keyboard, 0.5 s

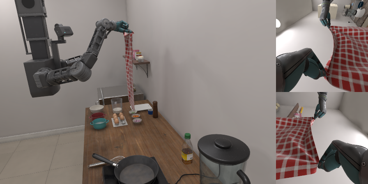R -57 0 1498, 88 43 19, 2 -45 89, 0, tips 15 39 125, 17 52 126, 6 45 63, -10 44 56. L -135 0 1841, 82 54 18, -45 42 79, 0, tips 13 -40 125, 17 -50 125, 7 -45 63, -10 -43 55. Base. Camera 827, -2 30 95, 100 5 0

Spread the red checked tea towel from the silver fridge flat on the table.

B 2 -137 0.0
